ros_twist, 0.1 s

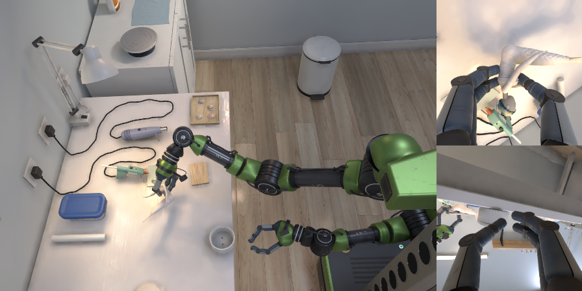R -1 596 772, -22 94 -26, -91 -29 -29, 9, tips 0 -14 145, 12 12 146, -12 12 146. L 194 926 831, -26 25 -93, -76 55 36, 24, tips 0 20 145, 12 -22 146, -12 -21 146. Camera -463 649 2061, 57 5 -82, 0 -100 -6

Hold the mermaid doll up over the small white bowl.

right_twist: {linear: {x: 0.008, y: 0.013, z: 0.037}, angular: {x: 0.07, y: -0.06, z: 0.00}}
right_gripper: {position: 0.009}
right_thumb: {thumb_x: 0.000, thumb_y: 0.000, thumb_z: 0.000}
right_index: {index_x: 0.000, index_y: 0.000, index_z: 0.000}
right_middle: {middle_x: 0.000, middle_y: 0.000, middle_z: 0.000}
left_twist: {linear: {x: 0.007, y: 0.021, z: 0.009}, angular: {x: 0.58, y: -0.18, z: 0.34}}
left_gripper: {position: 0.009}
left_thumb: {thumb_x: 0.000, thumb_y: 0.000, thumb_z: 0.000}
left_index: {index_x: 0.000, index_y: 0.000, index_z: 0.000}
left_middle: {middle_x: 0.000, middle_y: 0.000, middle_z: 0.000}
